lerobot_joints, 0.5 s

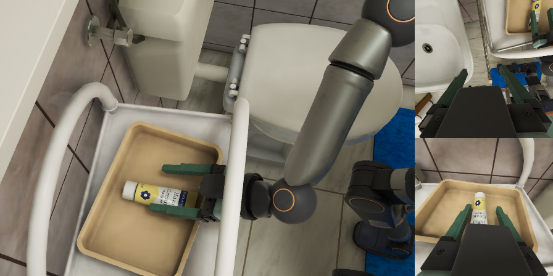R joints 77 -18 -120 59 -156 67 -69, 580 120 799, 87 2 -49, 2 -100 0, 59. L joints -34 127 34 92 120 -84 22, 439 372 1015, 0 0 -100, 0 -100 0, 80. Torso joints 292. Camera 445 314 1511, 12 -39 -91, -96 -28 0
{"right_j1.pos": 76.7, "right_j2.pos": -17.6, "right_j3.pos": -120.0, "right_j4.pos": 59.1, "right_j5.pos": -156.2, "right_j6.pos": 67.3, "right_j7.pos": -68.9, "right_grip.pos": 74, "left_j1.pos": -33.9, "left_j2.pos": 127.1, "left_j3.pos": 34.0, "left_j4.pos": 92.0, "left_j5.pos": 120.0, "left_j6.pos": -83.7, "left_j7.pos": 21.6, "left_grip.pos": 100, "t1.pos": 292.4}

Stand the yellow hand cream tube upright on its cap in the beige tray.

{"right_j1.pos": 72.4, "right_j2.pos": -20.8, "right_j3.pos": -121.6, "right_j4.pos": 47.0, "right_j5.pos": -156.4, "right_j6.pos": 57.2, "right_j7.pos": -72.4, "right_grip.pos": 74, "left_j1.pos": -33.9, "left_j2.pos": 127.1, "left_j3.pos": 34.0, "left_j4.pos": 91.9, "left_j5.pos": 120.0, "left_j6.pos": -83.7, "left_j7.pos": 21.6, "left_grip.pos": 100, "t1.pos": 292.5}
